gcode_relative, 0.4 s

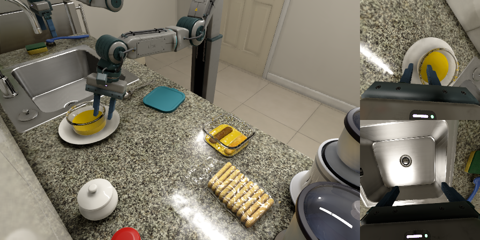R 725 -240 174, 0 0 -100, 0 -100 0, 110. L 800 309 66, 38 1 -93, 62 -75 24, 34. Camera 1007 868 526, -53 -52 -67, -71 71 1

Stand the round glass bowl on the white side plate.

T2 G91 G1 X-35.0 Y-1.6 Z53.5
